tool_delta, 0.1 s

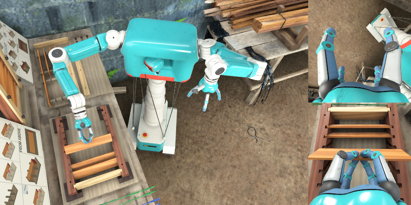R -273 1148 572, 25 71 -65, -84 50 22, 8, tips 0 -12 123, 12 0 123, 0 10 123, -10 0 123. L 294 910 702, 0 100 0, -99 0 10, 126, tips 0 73 123, 73 0 123, 0 -73 123, -73 0 123. Base. Camera 1253, 5 81 58, 100 -6 0

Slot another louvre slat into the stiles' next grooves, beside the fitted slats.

R500500501500500500492t500509496i488499494m500487493r513499492 L500500500 B500500500
